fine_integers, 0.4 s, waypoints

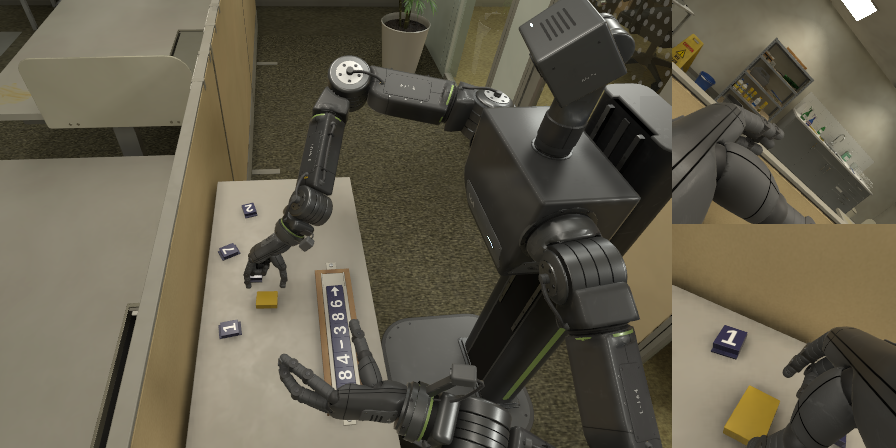R 567 8 49, 3 37 -93, 100 -6 0, 40, tips 13 3 104, 12 75 106, 5 37 62, -8 34 55, -18 33 50. L 478 312 339, 45 -89 3, -89 -45 -5, 81, tips 13 10 103, 18 -89 104, 3 -89 105, -11 -90 102, -24 -88 86. Base. Camera 510 568 829, -11 -68 -73, -99 11 4
56727,788,4918,-20864,-19558,-3978,3993,1270,345,10427,1220,7531,10567,536,3665,6210,-801,3414,5501,-1804,3254,5013,47792,31164,33856,14987,-9781,15945,8060,1265,1030,10332,1775,-8899,10427,333,-8948,10526,-1057,-9013,10209,-2362,-8787,8575,0,0,0

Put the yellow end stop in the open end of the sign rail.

56789,1694,2036,-20838,-19603,-3997,3785,1270,645,10427,1220,7431,10467,537,3672,6165,-804,3349,5551,-1725,3224,4963,47807,31167,33853,14987,-9795,15952,8060,1264,1029,10332,1775,-8898,10428,333,-8947,10526,-1057,-9014,10208,-2362,-8786,8575,10,-7,-3
